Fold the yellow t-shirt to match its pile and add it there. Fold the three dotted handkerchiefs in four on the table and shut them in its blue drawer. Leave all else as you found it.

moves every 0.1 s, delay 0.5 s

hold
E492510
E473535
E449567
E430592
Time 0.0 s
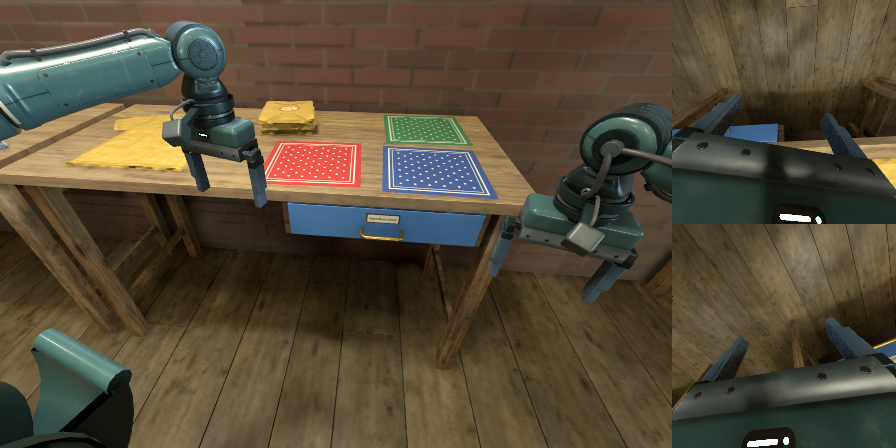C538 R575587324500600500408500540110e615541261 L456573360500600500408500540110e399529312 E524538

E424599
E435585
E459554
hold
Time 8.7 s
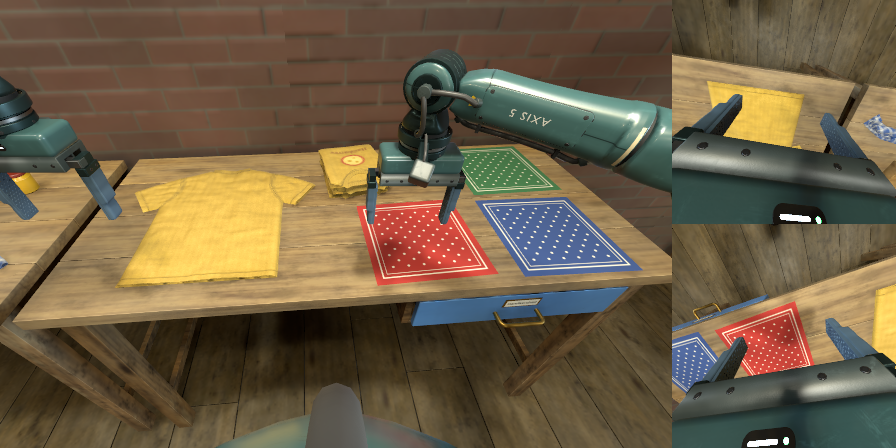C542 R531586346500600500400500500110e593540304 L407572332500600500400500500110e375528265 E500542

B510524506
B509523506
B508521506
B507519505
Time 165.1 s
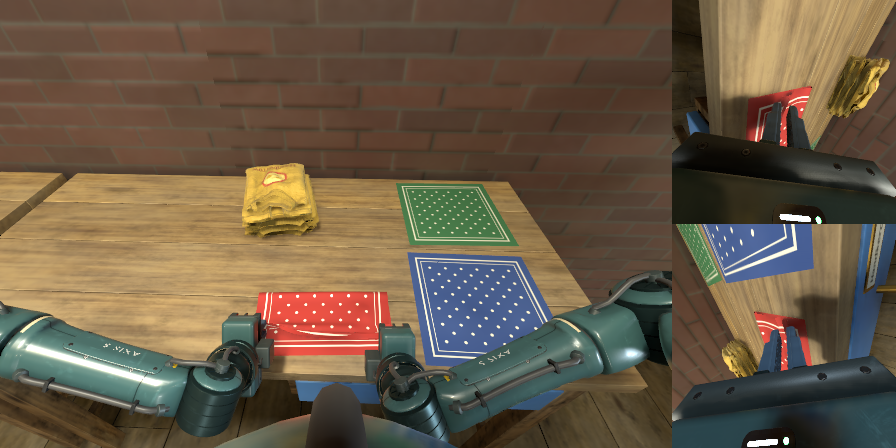C542 R524634319501564577500577436009e593578295 L466634323500564576500424564009e396571288 E500542

R499500492e497501501 L500500490
R500500491 L500500490
R500500491 L500500490
R500501492 L500500491
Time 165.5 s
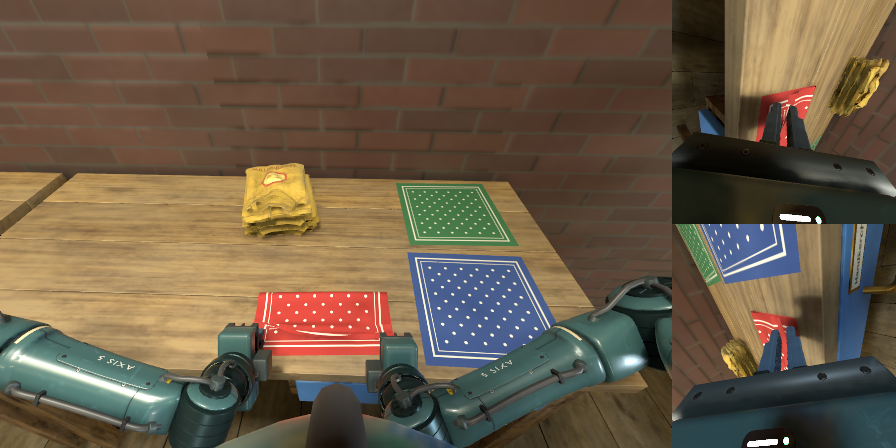C542 R524634315501564577500577436009e593580294 L466634318500565576500424565009e396573287 E500542

R500500496 L500500495
hold
L500500500
hold
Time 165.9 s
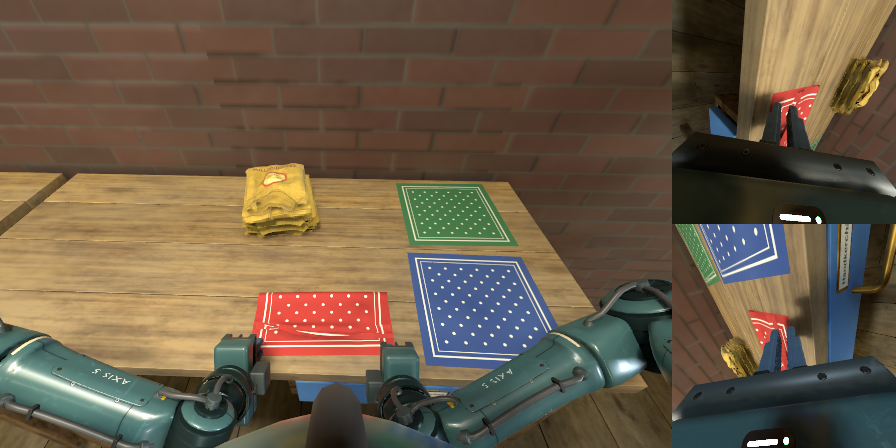C542 R523634311501564577500577436009e591581294 L466634314501564576500424564009e396574286 E500542

R500499500499500500500 L500499500
R500493502495500500500 L499493502495500500500e498489504
R500487504491500500503 L499486504491500500503
R500486506489500500503 L499484506489500500503
R499487508489500500496 L499486507488500501495
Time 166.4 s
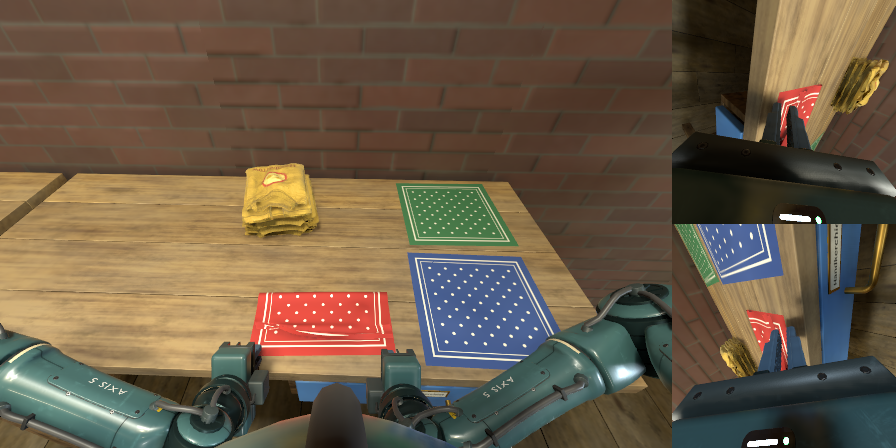C542 R523634310501564576500576436009e591582294 L466634312500564576500424564009e396575286 E500542

R499490509489500500500 L500490509489500501500
R500494510488500500500 L500493511489500500500
R500498515486500500500 L499497514487500500500
R500501519485500500500 L500500518484500500500
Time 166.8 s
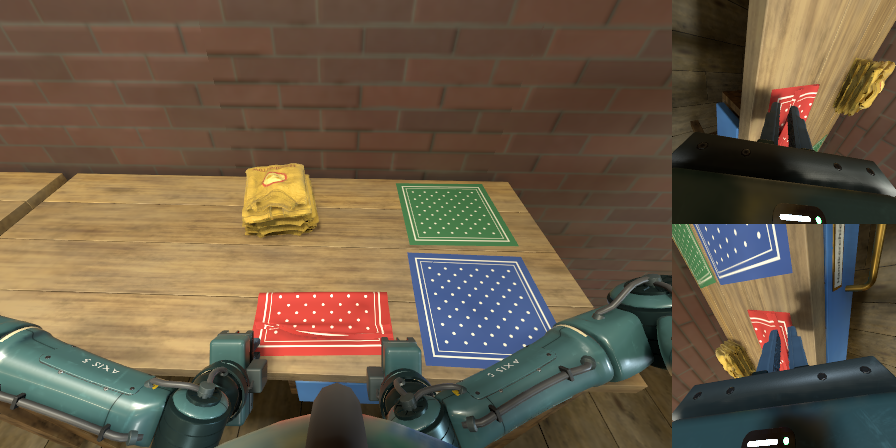C542 R523628312501574567500567426012e594577295 L465629314500574567500433574011e394569287 E500542

R500502524484500500500e502484505 L500502523483500500500
R500503527483500500500e499484507 L500503527484500500500
R499503528483500501500 L501503527484500500500
R499504526484500501500 L500503525484500500500
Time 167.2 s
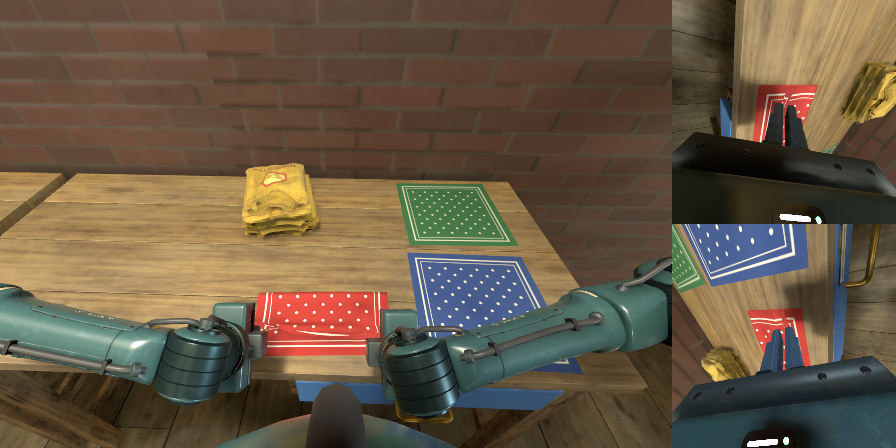C542 R523626317501586551500551414006e597571297 L465626320500586551500449586005e392561289 E500542

R500504521484500500500 L500503521484500500500
R500504515484500500500 L501504515484500500500
R500505509489500500500 L501506508489500500500
R500507504494500500500 L500507504494500500500
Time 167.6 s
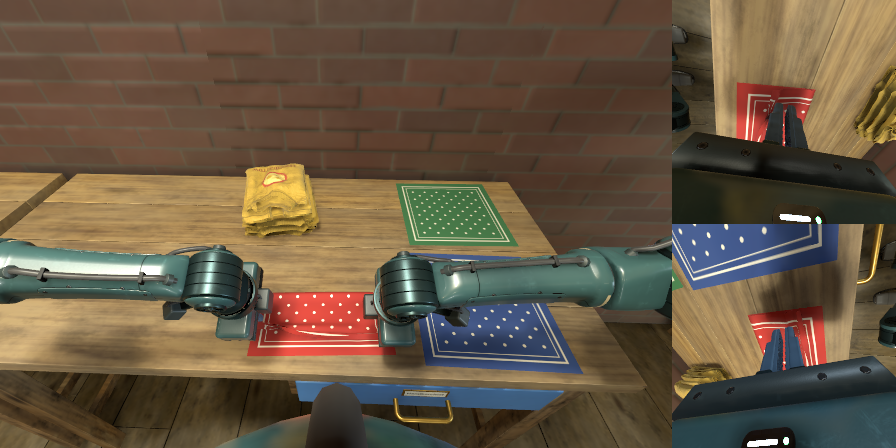C542 R523627328500595531500531405006e596565299 L465627330500595531500469595005e395556293 E500542

R500508501496500500500 L500509502496500500500e506501504
R500509501496501500500 L500511502496500500500
R501511501495500500500 L500512501495500500500
R500511501496500500500 L500512500496500500500
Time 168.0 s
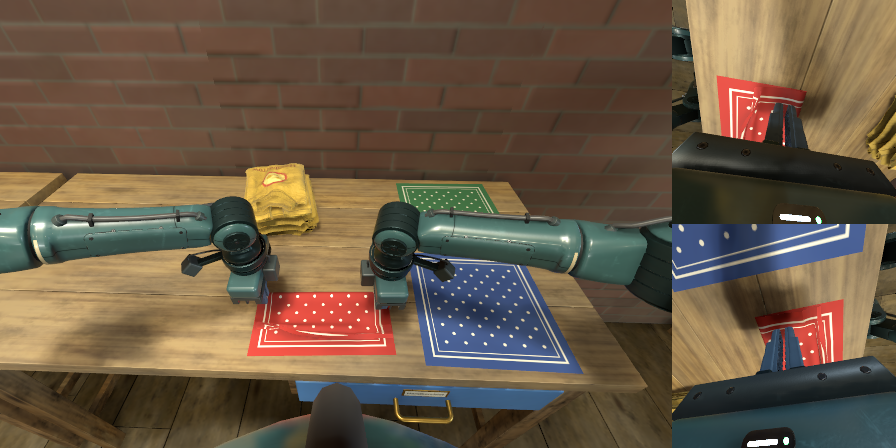C542 R523629335500600509500509400006e592564302 L465629337500600509500491600005e401555298 E500542

R500507501498500500500 L500507500498500500500
hold
L500500500
hold
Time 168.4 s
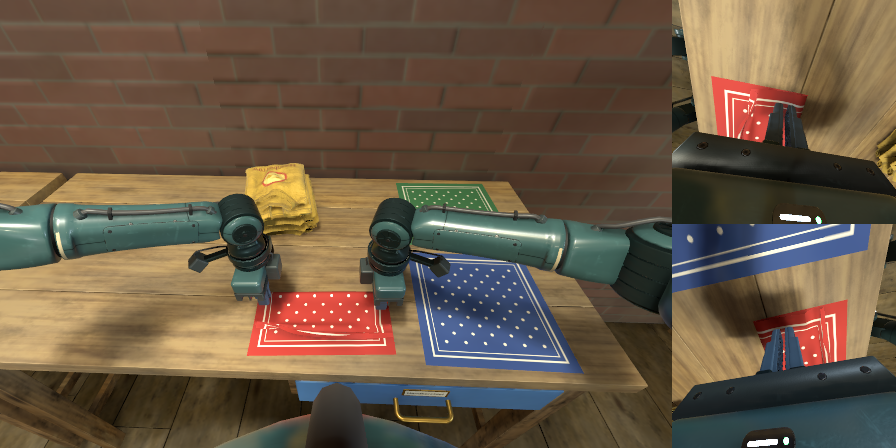C542 R523633336500600502499502400006e589566302 L465633338500600502500498600005e404556299 E500542

hold
R500502500 L500502500
R500504500 L500504500
R500505500 L500504500
R500504500 L500504500
